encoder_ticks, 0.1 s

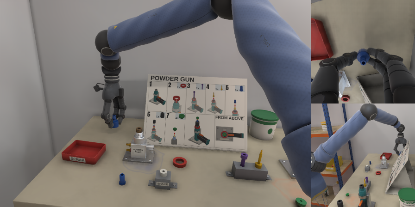R joints -35 141 13 86 -58 41 -154, 791 -607 70, 0 0 -100, 9 -100 0, 24, tips 0 -26 176, 15 20 178, -15 21 178. Torso joints 456. Base. Camera 261 76 468, 41 -84 -35, -90 -44 3
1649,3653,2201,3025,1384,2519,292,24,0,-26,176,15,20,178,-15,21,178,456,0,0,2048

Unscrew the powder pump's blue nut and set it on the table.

1631,3637,2207,3042,1406,2485,311,9,0,0,164,15,0,170,-15,-2,168,457,0,0,2048
